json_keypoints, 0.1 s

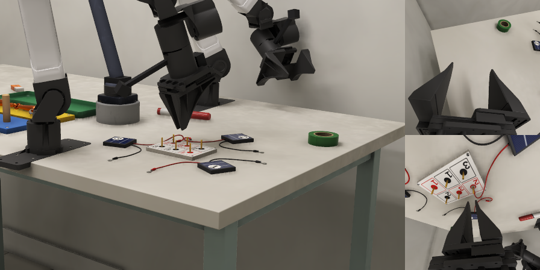R 248 -119 47, 15 32 -93, -94 35 -3, 12. L 301 336 107, 72 -41 -56, -54 -84 -8, 75. Camera 953 -1208 333, -50 83 -23, 85 52 2
{"right": {"points": [230.1, -157.1, 159.3, 263.4, -124.2, 47.6, 233.3, -113.0, 46.6]}, "left": {"points": [214.1, 384.8, 174.5, 275.5, 296.2, 103.4, 326.3, 376.0, 111.2]}}

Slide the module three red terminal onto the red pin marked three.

{"right": {"points": [228.7, -157.3, 146.3, 260.0, -125.2, 33.9, 229.9, -113.8, 33.4]}}
